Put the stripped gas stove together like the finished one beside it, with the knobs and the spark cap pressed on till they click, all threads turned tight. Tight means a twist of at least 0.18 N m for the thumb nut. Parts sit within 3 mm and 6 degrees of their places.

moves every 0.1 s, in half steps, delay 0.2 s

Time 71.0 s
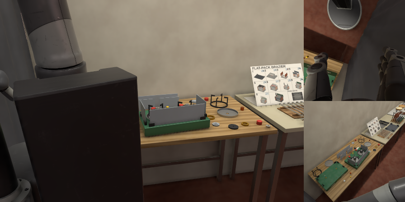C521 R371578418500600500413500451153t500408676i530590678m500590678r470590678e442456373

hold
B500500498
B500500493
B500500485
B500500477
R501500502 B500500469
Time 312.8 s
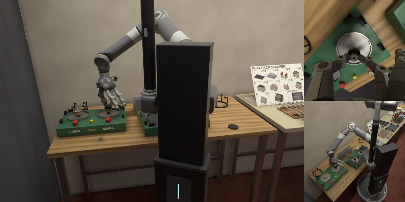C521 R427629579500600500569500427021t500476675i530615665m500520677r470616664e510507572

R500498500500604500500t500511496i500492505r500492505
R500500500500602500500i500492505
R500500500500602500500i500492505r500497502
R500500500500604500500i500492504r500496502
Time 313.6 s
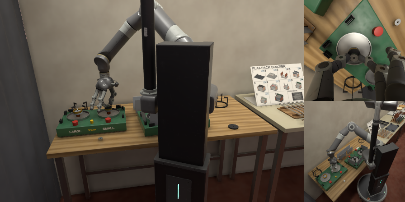C521 R427629579500600500433500426020t500476675i530598675m500520677r470602673e500496560

R500500500500608500500
R500500500500608500500i500499500r500496502
R500500500500608500500
R500500500500608500500
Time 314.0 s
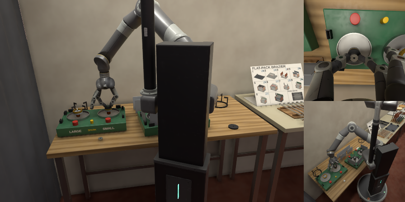C521 R427629579500600500400500499020t500477675i530595677m500520677r470599675e496494554

R500500500500608500500
R500500500500608500500r500498500
R500500500500608500500
R502500499500608500500
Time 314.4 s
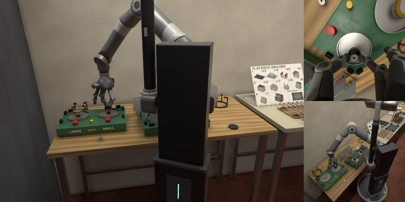C521 R427629579500600500440500580020t500476675i530594676m500520677r470596676e490491546

R502500499500608500500
R502500499500608500500
R502500499500608500500
R502500499500608500500
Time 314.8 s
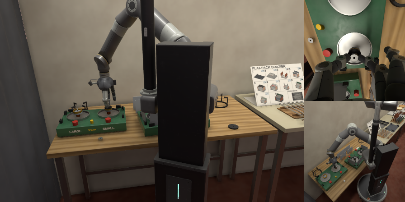C521 R427629579500600500509500600020t500477675i530594676m500520677r470595676e486491541

R500500500500608500500
R500500500500608500500
R502500499500608500500
R501500497499608498500
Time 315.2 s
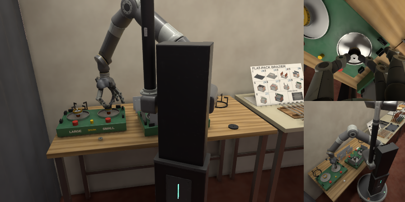C521 R427629579500600500580500560020t500477675i530594676m500520677r470595676e481491533

R499500498499598498500
R500500500502556499500
R500500500502518499500
R500500500500502500500
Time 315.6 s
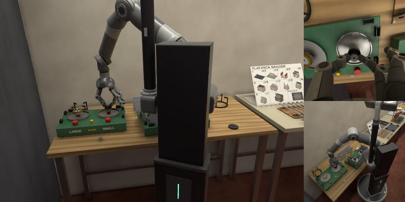C521 R427629579500600500599500490020t500477675i530594676m500520677r470595676e475492526

hold
Rt500508497m500488496
R500500500500498500500t500502499m500497499
R500500500500496500500t500499500m500501500
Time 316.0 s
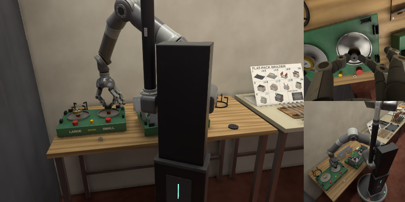C521 R427629579500600500599500487021t500477675i530594676m500520677r470595676e474493525

Rt500498500m500502500
R502500499500488500500t500496500m500503500
R502500499500448500500t500495500i500502499m500505500r500502499
R500500500500410500500t500495500i500515492m500506500r500514493
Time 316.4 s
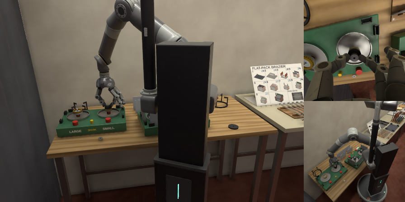C521 R427629579500600500599500490024t500475675i530594676m500522678r470595676e474493525

R501500502500394500500t500497500i500520489r500517491
R501500502500392500500i500517490m500502500r500520488
R500498500498392501500i500515490r500515490
R500498500498392501500i500512491r500512491
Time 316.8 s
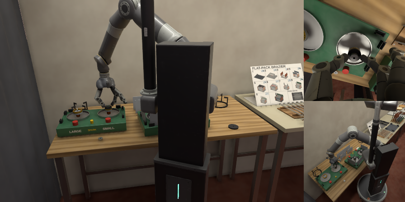C521 R427629579501600500584499554035t500470675i530610668m500528678r470608669e478491530

R500500500498392501500i500509493r500508493
R499500498500392500500i500504496r500505496
R500500500501394502500i500502498r500503497
R502500499498394501500
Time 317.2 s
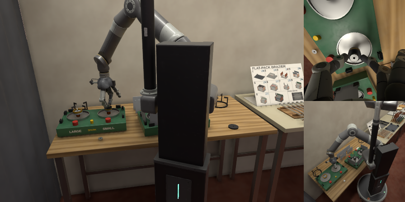C521 R427629579501600500516500599035t500470675i530623658m500528678r470622659e484491538

R502500499498392501500i500504496
R500498500500392500500
R500498500500394500500
R499500498500392500500
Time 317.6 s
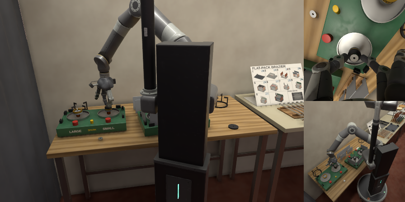C521 R427629579500600500438500578035t500470675i530622660m500528678r470624657e489491545

R500500500500392500500i500503497
R500500500500392500500
R500500500500394500500
R502500499500394500500
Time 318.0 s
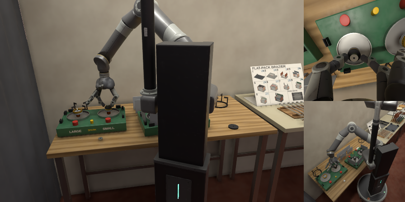C521 R427629579500600500400500507035t500470675i530622660m500528678r470624657e494493552

R502500499500392500500
R502500499500392500500i500503497
R500500500500394500500
R500500500500398500500
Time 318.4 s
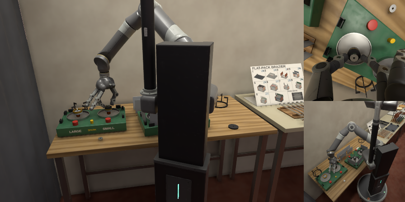C521 R427629579500600500435500424035t500470675i530621660m500528678r470624657e500496559

R500500500500398500500i500503497
R502500499500398500500
R502500499500398500500
R502500499500398500500i500503497e527532535
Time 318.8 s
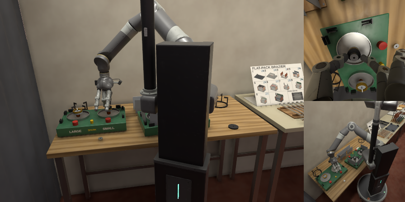C521 R427629579500600500499500400035t500470675i530620661m500528678r470624657e503499563

R500500500500396500500e543556557
R501500502500398500500i500503497e549570563
R501500502500430500500i500503497e533552541
R500500500500472500500i500503497
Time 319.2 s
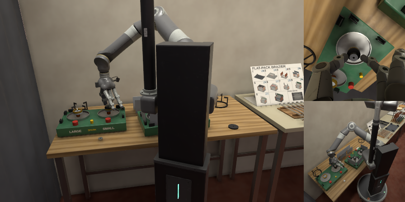C521 R427629579500600500571500429035t500470675i530618663m500528678r470624657e510506571

hold
Ri500505496
Rt500501500i500509492m500499500
Rt500504500m500496500
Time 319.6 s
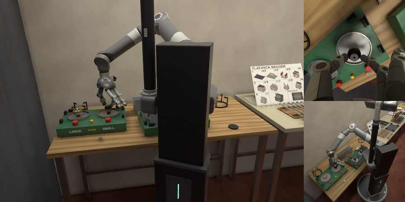C521 R427629579500600500585500447035t500470675i530616665m500528678r470624657e514513577

hold
Rm500496500
Rt500504500m500496500
Rm500496500
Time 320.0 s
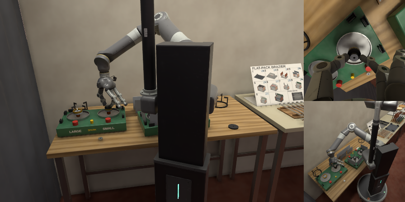C521 R427629579500600500584500446028t500473675i530620661m500525678r470624657e514512577

Rt500504500m500496500
Rt500504500m500496500
Rt500499500m500499500
Rt500502499i500504496m500495498r500499501
Rt500507498i500501499m500488496r500496503
Rt500511496i500496503m500483493r500493506
Ri500494505m500484494r500492506
R500500500500530500500t500511496i500494505m500484494r500492506e486478484
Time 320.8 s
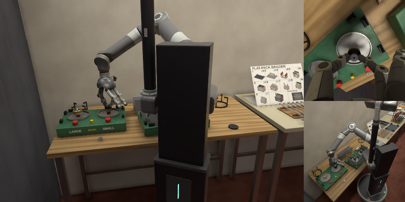C521 R427629579500600500584500446021t500476675i530619662m500520678r470623658e514512577

R500500500500574500500i500496503r500492506e464446457
R499500498500598500500i500496502r500492505e451432438
R500498500500604500500i500497502r500492505e457446443
R500498500500604500500i500498501r500492505
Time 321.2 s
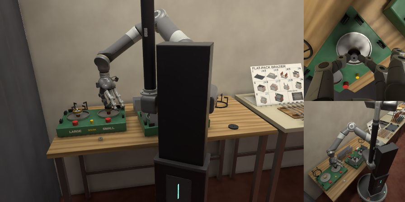C521 R427629579500600500567500426019t500477675i530611668m500519677r470614665e510507572

R500498500500604500500i500495503r500493504
R500498500500602500500i500496503r500494504
R500500500500602500500i500495503r500494504
R500500500500602500500i500498501r500494503
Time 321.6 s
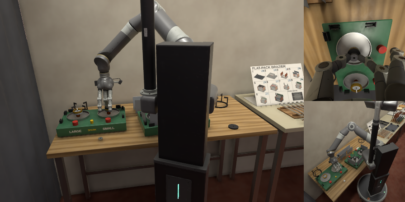C521 R427629579500600500483500401019t500477675i530606671m500519677r470604671e502498562

R500500500500604500500i500501499r500493504
R500500500499604498500i500500499
R500500500499606498500i500498501
R500500500500608500500
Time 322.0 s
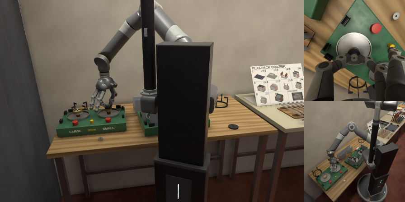C521 R427629579499600500424500435019t500477675i530603673m500519677r470598675e499496558

R502500499502608499500i500495503
R500500500500608500500
R500500500500608500500i500498501
R502500499500608500500
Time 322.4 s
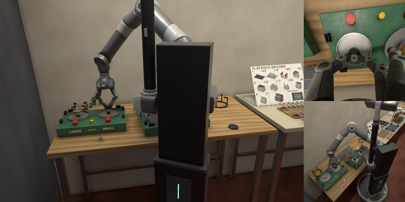C521 R427629579500600500402500522019t500477675i530600674m500519677r470595676e493493551

R502500499500608500500
R502500499500608500500
R502500499499608498500
R502500499499608498500
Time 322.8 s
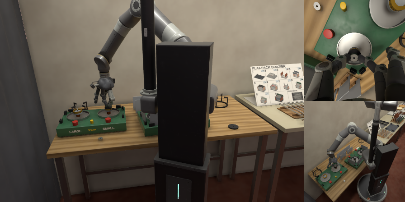C521 R427629579500600500442500581019t500477675i530599675m500519677r470595677e490491546

R502500499500608500500
R502500499500608500500
R500500500500608500500
R500500500500608500500
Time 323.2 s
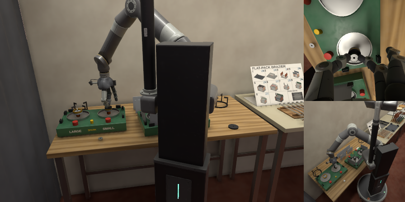C521 R427629579500600500521500598019t500477675i530599675m500519677r470595677e484491539

R502500499500608500500
R502500499500608500500
R500500500499608498500
R500500500499594498500
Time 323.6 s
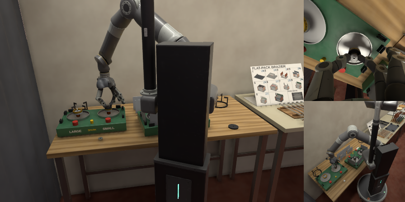C521 R427629579500600500587500550019t500477675i530599675m500519677r470595677e479491531

R500500500502554499500
hold
hold
R500500500t500510497i500499500m500486495
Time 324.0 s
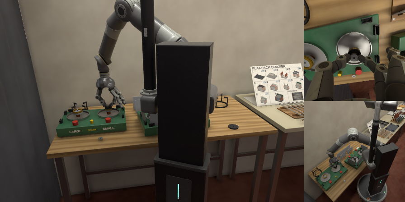C521 R427629579500600500599500486019t500477675i530599675m500519677r470595677e474493524

R500500500500498500500t500504499m500494498
R500500500500496500500t500499500i500501500m500501500
R500498500500490500500t500498500i500501500m500502500
R500500500498454501500t500497500m500503500
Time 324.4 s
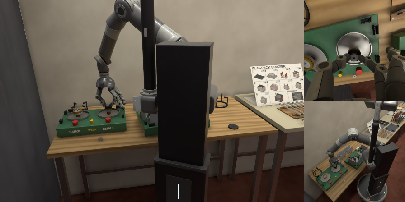C521 R427629579501600500599500488020t500477675i530598675m500520677r470595677e474493524

R502500499498414501500t500496500m500503500
R503500501501398502500t500495500i500509494m500506500r500511494
R501500502501396502500t500495500i500517489m500507500r500517491
R498498501500396500500t500497500i500519487r500519489
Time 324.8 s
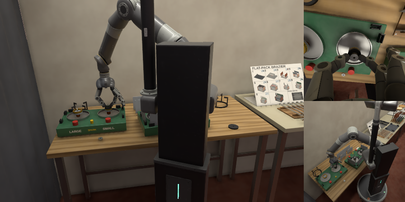C521 R427629579500600500595500532027t500473675i530600675m500523677r470595676e477492528

R498498501500396500500i500515489m500502500r500516489
R500500500500396500500i500510492r500512491
R502500499498396501500r500510492
R500500500498396501500i500504497
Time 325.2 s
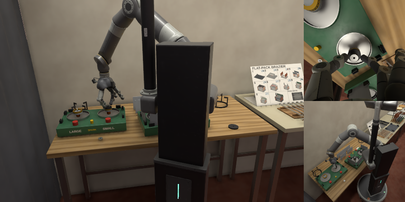C521 R427629580500600501543499590036t500470676i530619662m500529678r470616664e482491535

R500500500500396500500r500503497
R499500498500396500500i500501499
R501500497500396500500
R502498499500396500500r500504497
